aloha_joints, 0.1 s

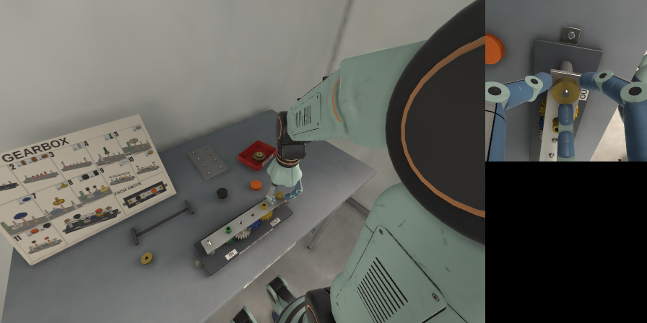R joints 29 -9 130 7 49 167, 257 -143 85, 0 0 -100, -93 36 0, 34, tips 0 -25 147, 22 12 146, -21 12 147. Torso joints 165. Base. Camera 46 161 569, 58 -43 -69, -60 -80 0
[0.512, -0.161, 2.275, 0.127, 0.861, 2.923, 0.24, 0.000, -0.025, 0.147, 0.022, 0.012, 0.146, -0.021, 0.012, 0.147, 0.165, 0.000, 0.000, 0.000]

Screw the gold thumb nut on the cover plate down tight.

[0.511, -0.161, 2.275, 0.126, 0.861, 2.920, 0.27, 0.000, -0.027, 0.147, 0.023, 0.013, 0.147, -0.025, 0.015, 0.146, 0.165, 0.000, 0.000, 0.000]
